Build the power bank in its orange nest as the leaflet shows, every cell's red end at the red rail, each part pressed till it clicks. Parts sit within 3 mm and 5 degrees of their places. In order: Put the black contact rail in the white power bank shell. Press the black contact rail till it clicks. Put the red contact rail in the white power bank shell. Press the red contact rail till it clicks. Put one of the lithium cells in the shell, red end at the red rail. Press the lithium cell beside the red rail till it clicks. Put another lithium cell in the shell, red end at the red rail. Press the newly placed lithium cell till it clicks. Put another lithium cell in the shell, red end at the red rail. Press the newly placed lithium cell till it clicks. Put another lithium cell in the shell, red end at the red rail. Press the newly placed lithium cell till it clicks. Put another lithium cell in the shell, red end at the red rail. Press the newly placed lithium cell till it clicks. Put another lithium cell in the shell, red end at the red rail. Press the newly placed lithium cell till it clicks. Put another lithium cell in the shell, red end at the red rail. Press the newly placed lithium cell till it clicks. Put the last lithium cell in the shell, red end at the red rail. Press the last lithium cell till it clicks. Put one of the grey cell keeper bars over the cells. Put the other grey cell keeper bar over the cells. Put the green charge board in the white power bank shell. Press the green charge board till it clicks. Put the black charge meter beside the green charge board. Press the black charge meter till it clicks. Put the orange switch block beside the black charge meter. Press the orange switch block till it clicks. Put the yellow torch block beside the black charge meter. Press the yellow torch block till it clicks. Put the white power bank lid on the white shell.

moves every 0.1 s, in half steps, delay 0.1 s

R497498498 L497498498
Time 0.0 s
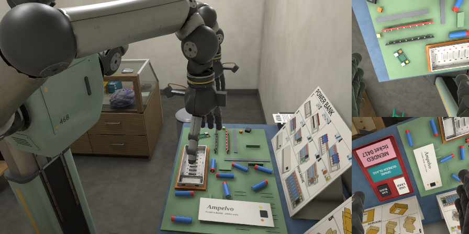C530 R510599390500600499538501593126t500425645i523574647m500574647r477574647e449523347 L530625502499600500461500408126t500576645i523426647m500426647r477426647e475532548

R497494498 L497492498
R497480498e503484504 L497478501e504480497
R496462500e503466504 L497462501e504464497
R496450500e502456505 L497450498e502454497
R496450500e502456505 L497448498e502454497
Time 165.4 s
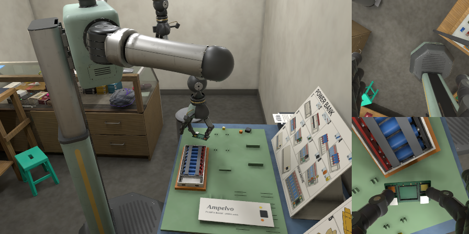C530 R515666497502600499415502552044t500468645i523578645m500529646r477587641e522567429 L478610618499600500533500406126t500576645i523426647m500426647r477426647e415505644

R487494445500576500500
R487496445500576500500e470494447
R487496445500576500500e468492450
R487498445500576500500e463498447
R486500442500578500500e458498447
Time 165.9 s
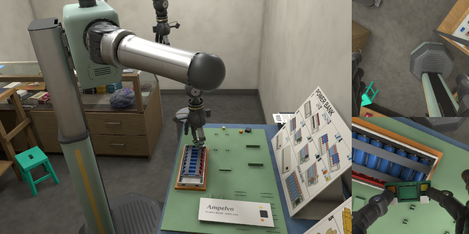C530 R511665481501600499477501597044t500468645i523577645m500529646r477588641e513566414 L478610618499600500533500406126t500576645i523426647m500426647r477426647e415505644

R485500444500576500500e457496449
R486502447500574500500e456496451
R487504445500574500500e453496453
R486504442500576500500e447496452
R485506444500576500500e447494455
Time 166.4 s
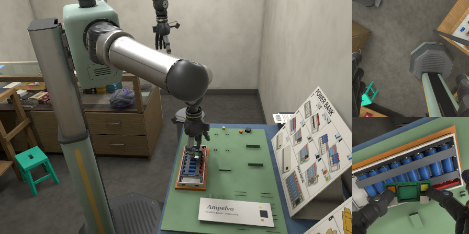C530 R508666466500600499547501588044t500468645i523577645m500529646r477588641e501565400 L478610618499600500533500406126t500576645i523426647m500426647r477426647e415505644

R485506444501578498500e444492460
R487506445501576498500
R487508445500574500500
R486508447500574500500
R487506449500572500500
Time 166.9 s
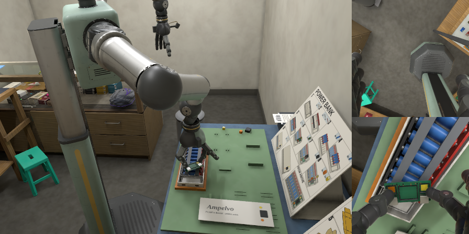C530 R505668451500600499593500536044t500468645i523577645m500529646r477588641e485563388 L478610618499600500533500406126t500576645i523426647m500426647r477426647e415505644

R488504455501562498500
R492504466501546498500
R495502481500528500500
R497500494500512500500
hold
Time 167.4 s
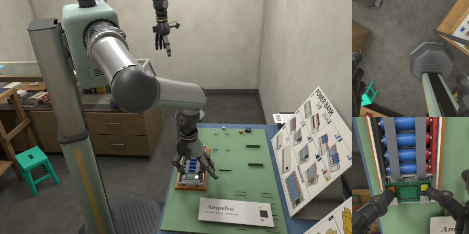C530 R503669440500600500599500486044t500468645i523577645m500529646r477588641e474560383 L478610618499600500533500406126t500576645i523426647m500426647r477426647e415505644

R498498499
R498498499500500500500
R497500501
R498506499500498500500
R501512498
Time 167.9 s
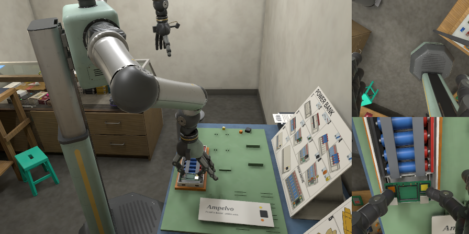C530 R503670440500600500599500485044t500468645i523577645m500529646r477588641e474560383 L478610618499600500533500406126t500576645i523426647m500426647r477426647e415505644

R500516500500498500500
R500518500
R497514501
R496506500
R497502501
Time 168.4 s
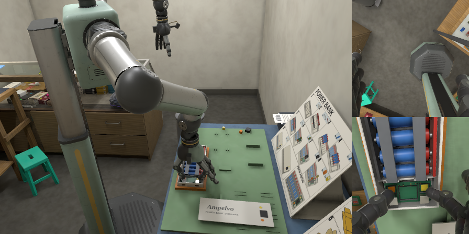C530 R503674440500600500599500486044t500468645i523577645m500529646r477588641e476561383 L479610618499600500533500406126t500576645i523426647m500426647r477426647e415505644

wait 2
R498498499
Ri500501500r500501499
Rt500503499i500507497m500495499r500504497
R497496501t500498500i500515491m500502500r500508494
Rt500495500i500522485m500506500r500516487
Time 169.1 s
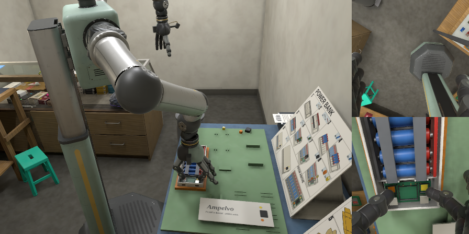C530 R503674440500600500599500486044t500467645i523581644m500529646r477587641e476561383 L478610618499600500533500406126t500576645i523426647m500426647r477426647e415505644

Ri500517488m500507501
R500498500r500512490
R500498500i500505496m500505501
R500496500r500507494
R498492499m500506500r500504496
